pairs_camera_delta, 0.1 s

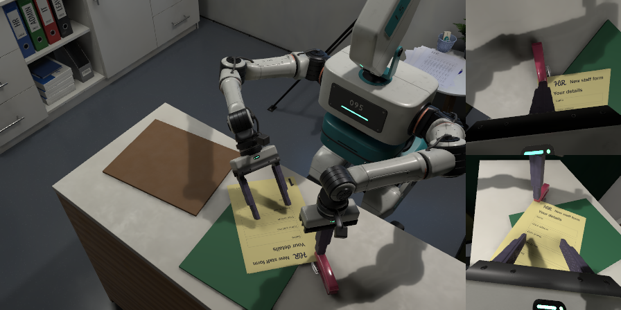R 109 149 1216, 34 94 8, -88 35 -31, 90. L 226 242 1119, 0 70 71, -98 14 -14, 0. Base. Camera 1026, -1 -68 -73

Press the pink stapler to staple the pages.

R: position x=-1 y=+3 z=+0 rotation rx=+0.2 ry=+0.1 rz=-0.1 | L: position x=+0 y=-1 z=-2 rotation rx=+1.3 ry=+0.5 rz=-0.4 | base forward=+0 left=+0 turn_left=+0.0
